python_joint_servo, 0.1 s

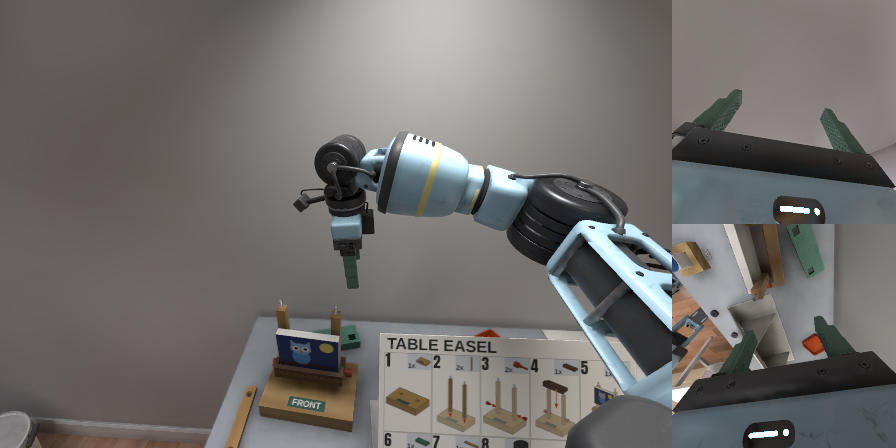R joints 111 38 -89 85 -84 105 -13, 510 -250 331, -6 -11 -99, 87 -50 0, 81. L joints 105 31 -19 85 53 -78 50, 579 284 776, 93 -37 -4, 26 70 -66, 110. Torso joints 501. Base. Camera 118 -37 655, 81 -36 -46, -41 -91 0
right.servo_j([1.940, 0.659, -1.546, 1.479, -1.474, 1.831, -0.226])
right.gripper.move(0.081)
left.servo_j([1.835, 0.541, -0.325, 1.484, 0.931, -1.353, 0.876])
left.gripper.move(0.110)
torso.move(0.501)
base.move(0.000, 0.000, 0.000)

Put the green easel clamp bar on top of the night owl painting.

right.servo_j([1.940, 0.658, -1.546, 1.477, -1.474, 1.830, -0.227])
left.servo_j([1.835, 0.541, -0.325, 1.482, 0.931, -1.352, 0.876])
base.move(0.000, 0.000, 0.004)
